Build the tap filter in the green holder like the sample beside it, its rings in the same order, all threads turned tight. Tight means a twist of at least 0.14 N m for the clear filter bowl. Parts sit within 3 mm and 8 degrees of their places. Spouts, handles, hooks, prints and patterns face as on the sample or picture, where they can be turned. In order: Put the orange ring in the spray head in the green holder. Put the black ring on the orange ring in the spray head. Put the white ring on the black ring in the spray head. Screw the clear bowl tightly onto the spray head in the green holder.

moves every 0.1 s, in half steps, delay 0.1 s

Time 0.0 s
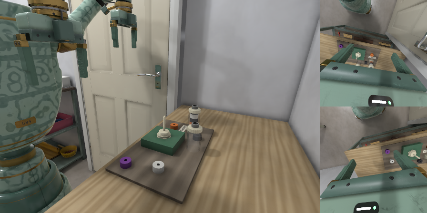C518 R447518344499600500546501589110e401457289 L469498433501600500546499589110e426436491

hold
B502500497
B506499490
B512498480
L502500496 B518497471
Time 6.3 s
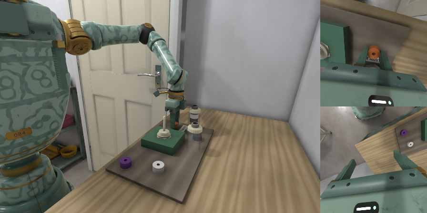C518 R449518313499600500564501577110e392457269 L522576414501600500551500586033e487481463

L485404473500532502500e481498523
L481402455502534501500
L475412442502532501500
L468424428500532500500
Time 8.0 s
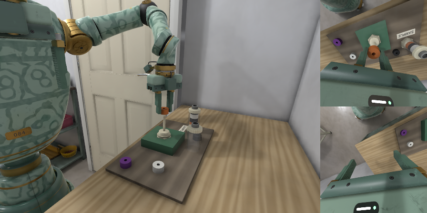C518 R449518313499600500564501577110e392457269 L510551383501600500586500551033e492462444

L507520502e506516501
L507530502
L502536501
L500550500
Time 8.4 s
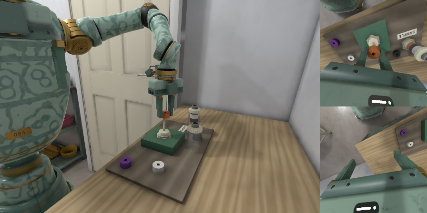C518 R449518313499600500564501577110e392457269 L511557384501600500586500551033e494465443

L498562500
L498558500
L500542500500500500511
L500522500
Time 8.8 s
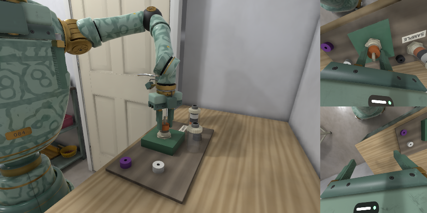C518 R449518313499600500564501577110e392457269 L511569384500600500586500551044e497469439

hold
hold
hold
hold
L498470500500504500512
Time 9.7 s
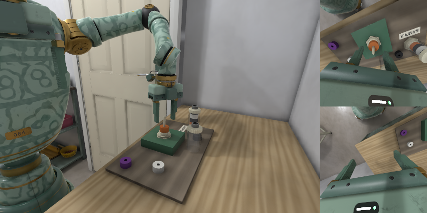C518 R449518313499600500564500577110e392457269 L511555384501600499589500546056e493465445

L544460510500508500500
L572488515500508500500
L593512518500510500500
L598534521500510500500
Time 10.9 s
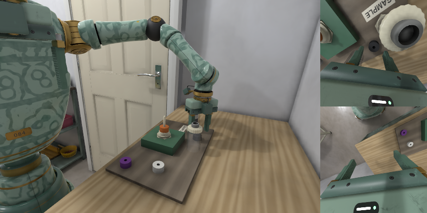C518 R449518313499600500564501577110e392456269 L544574391500600500594500533056e500478432

hold
L500502500
hold
hold
hold
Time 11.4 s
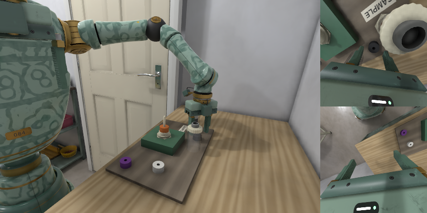C518 R449518313499600500564501577110e392457269 L544575392501600500594499533056e500479432

L499512504
L499526506500500500488
L499532506e506512482
L499526502
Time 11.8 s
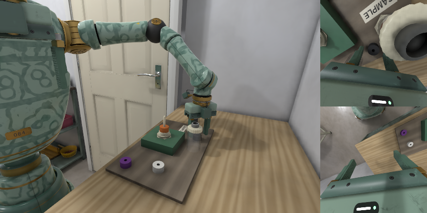C518 R449518313499600500564501577110e392457269 L544580393500600500594500533044e501481430

L498514500
L498506500500500500479
L500502500
hold
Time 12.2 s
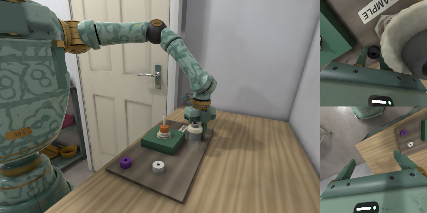C518 R449518313499600500564501577110e392457269 L544582393500600500594500533033e501481429

hold
L500496500
L498472500e497478505
L494440501
L481414497
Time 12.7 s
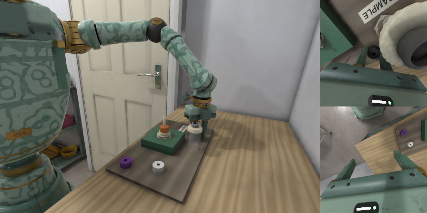C518 R449518313499600500564501577110e392457269 L544576392501600499594500533033e500477431

L468402494
L450404490
L435412487502500501500
L421424482
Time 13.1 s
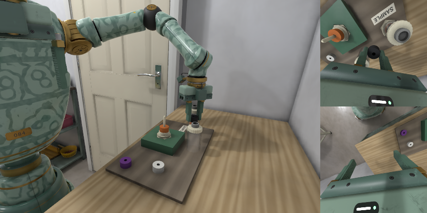C518 R449518313499600500564501577110e392457269 L534557390501600499594499533033e495464438

L413436480
L406454480
L408474479
L430502484
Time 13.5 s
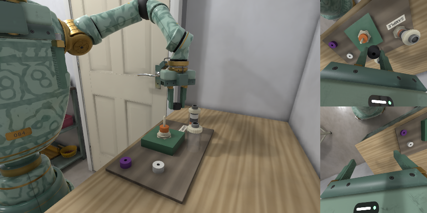C518 R449518313499600500564501577110e392457269 L516547385501600499594499533033e490455442

L458520490
L481524497
L494516499
L498508500
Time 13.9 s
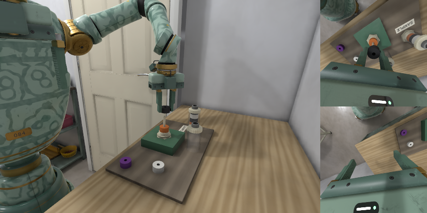C518 R449518313499600500564501577110e392457269 L511551384500600499594500533033e491455440

hold
hold
L500500500
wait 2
L498508499
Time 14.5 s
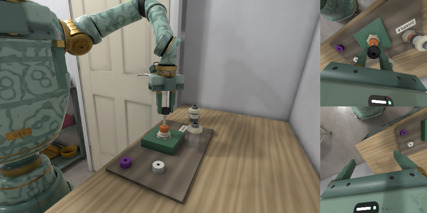C518 R449518313499600500564501577110e392457269 L511552384500600499594500533033e491455440

L498518499
L498522499
L500524500
L500534500
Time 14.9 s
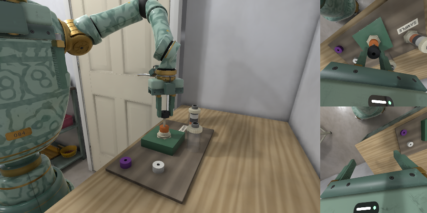C518 R449518313499600500564501577110e392457269 L511556384500600500594500533033e492457438

L500544500
L500540500
L498528500500500500511
L498514500
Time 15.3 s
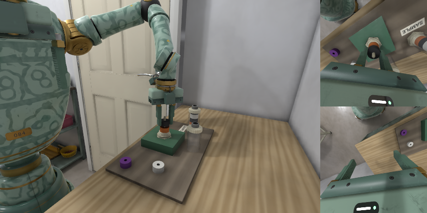C518 R449518313499600500564501577110e392457269 L511564384500600500594500533040e495461435

hold
L500500500
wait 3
L498470500500500500512
L498444499
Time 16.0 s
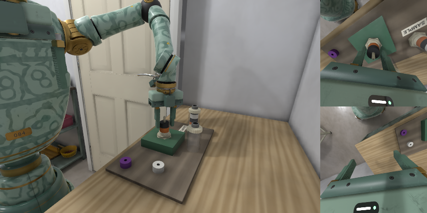C518 R449518313499600500564501577110e392457269 L511565384500600500594500533046e494460435

L496440483
L492454461
L490476426e507484438
L486498401e521512419
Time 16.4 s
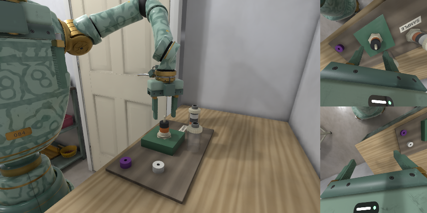C518 R449518313499600500564501577110e392457269 L510554378500600499594500533056e493454430

L483520391e528538413
L482538393e525550411
L483558405e522562414
L484570419
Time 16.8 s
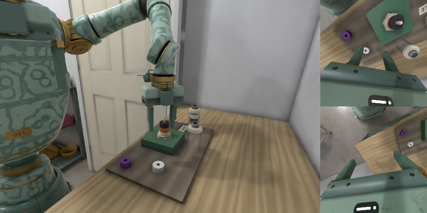C518 R449518313499600500564501577110e392456269 L507559356500600500594499533056e498464412

L491574447
L495568472
L498546490
L500522498
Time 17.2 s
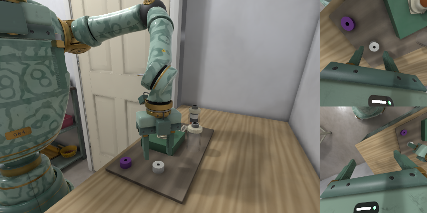C518 R449518313499600500564501577110e392456269 L505573347500600501594500533056e500473402

L500508500
L500504502
hold
hold
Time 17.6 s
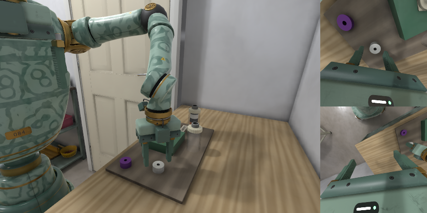C518 R449518313499600500564501577110e392456269 L506575346501600500594499533056e500475402

hold
hold
R500504500e502506500 Le503504505
R500514500 L500496500
R500524500e505522495 Le504508509
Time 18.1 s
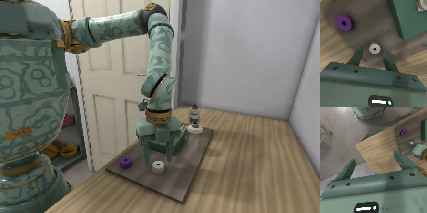C518 R449519313499600500564501577110e392458269 L505575347501600500594499533056e500475403

R500528500e505526495 Le504508509
R498536500e506536492 Le507514511
R500536500e506536492 Le507512511
R500536500e508536492 L500498502e505512511
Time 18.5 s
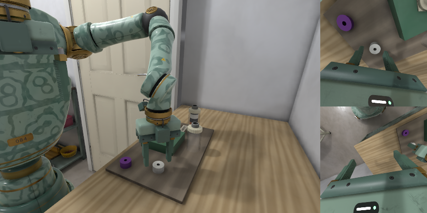C518 R449525313499600500564501577110e393465268 L506575346501600500594499533056e501478405

R498530500e506532492 Le504512509
R497526503e506528492 L498498500e504512507
R498520500e505522495 L498502500e503512503
R500508500 L500500500
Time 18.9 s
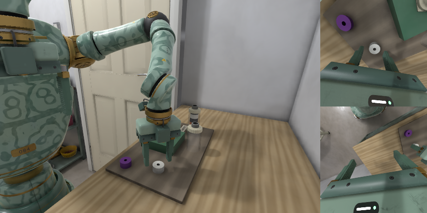C518 R449532313499600500564501577110e394470266 L505575347501600500594500533056e502480406

hold
R499498502
L498500500
hold
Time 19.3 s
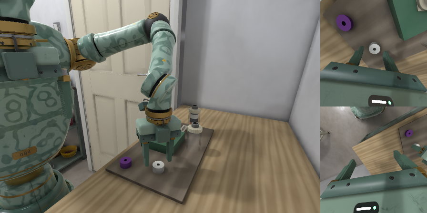C518 R449532313499600500564501577110e395471266 L506575347501600499594499533056e502480406

hold
L500514502
L503526505500500502488
L503530503
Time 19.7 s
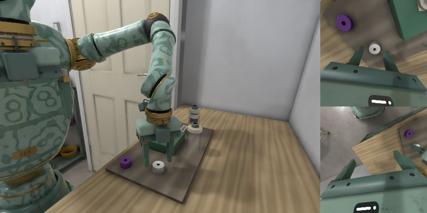C518 R449533313499600500564501577110e395471266 L506577347500600500594500533056e503482406

L502524501500500500500
L498516500
L498506500500500500479
hold
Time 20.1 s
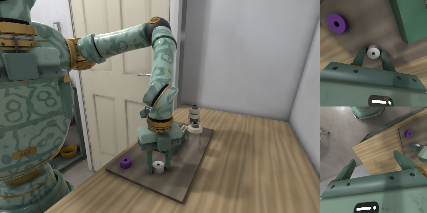C518 R449533313499600500564501577110e395471266 L506582347500600500594500533033e503484405

L500502500
L500500500
L500494500500498500500
L500470502500488500500
R498498500 L500440508500476500500
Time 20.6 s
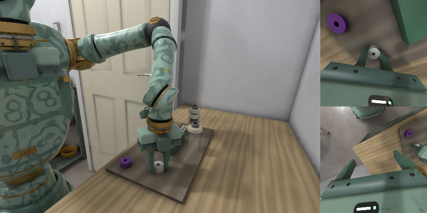C518 R449533313499600500564501577110e395471266 L506581347500600500594500535032e503482405

L501412520500468500500e489456546
L503402536500468500500e488462569
L506404556502468500500e483462582
L508414574502468500500
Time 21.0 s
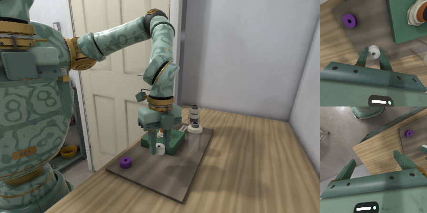C518 R449533313499600500564500577110e395471266 L507563352500600499584500554032e500474418

L511424586502468500500
L513438596502468501500
L513456602502468501500
L513476602502470501500e470524602
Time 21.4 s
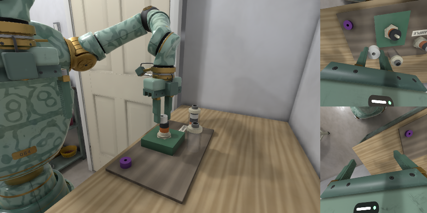C518 R449533313499600500564500577110e395471266 L509549370500600499569501572032e493470440

L509504576502480500500
L505524544
L503526520
L499518506
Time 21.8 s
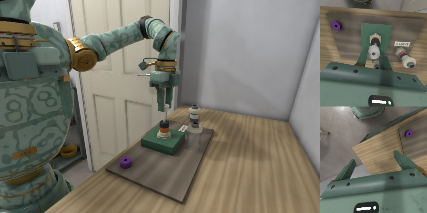C518 R449533313499600500564501577110e395471266 L511550383500600499560500580032e491476450

L499508502
hold
L500500500
L500500500
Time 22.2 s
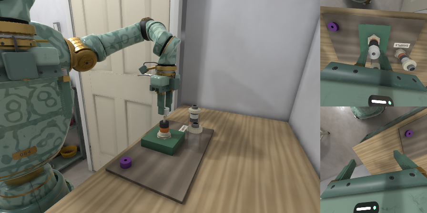C518 R449533313499600500564501577110e395471266 L511552384500600500560500580032e491476450

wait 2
L500508500
L502520500
L502526500
L500528500
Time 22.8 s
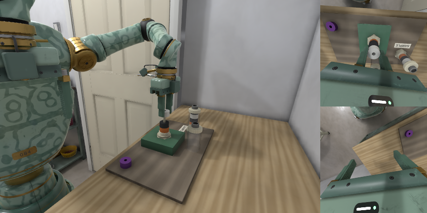C518 R449533313499600500564501577110e395471266 L511556384500600500560500580032e492478449

L500528500
L500528500500500500512
L500516500
hold
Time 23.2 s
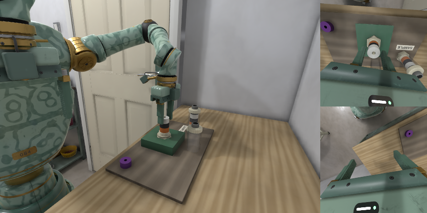C518 R449533313499600500564501577110e395471266 L511561383500600500561500580044e494479448

hold
hold
L498500500
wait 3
L498482500500486500526
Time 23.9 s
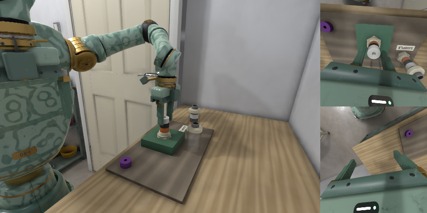C518 R449533313499600500564501577110e395471266 L511561383500600500561500580044e493479448

L502464500500472500500e493486504
L513454495500466500500
L526456489500466500500
L545464483500466500500
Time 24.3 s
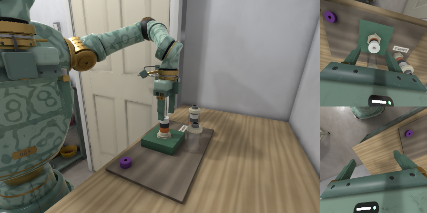C518 R449533313499600500564501577110e395471266 L514553383500600500542500591070e492475447

L562470476500466500500
L569482473500466500500
L571492470500466500500
L568504473500466498500
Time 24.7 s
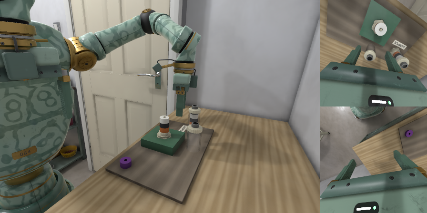C518 R449533313499600500564501577110e395471266 L528549377499600500518500598070e495470436

L560514477500466498500
L542524486498466499500e515512468
L521528493500468498500e510514483
L506522499500480498500e506510492
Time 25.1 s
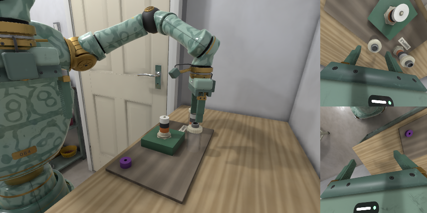C518 R449533313499600500564501577110e395471266 L537553374500600500493500600070e498472428

L500514500
hold
L499504502
hold
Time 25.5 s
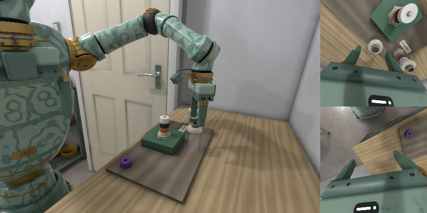C518 R449533313499600500564501577110e395471266 L537555374500600500490500599070e498472428

hold
hold
L497518505
L498538509
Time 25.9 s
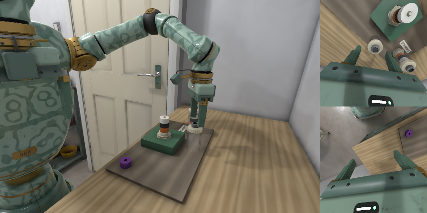C518 R449533313499600500564501577110e395471266 L537557374500600500490500600070e498473428

L498548509
L499544504500500500489
L498536500
L500524500
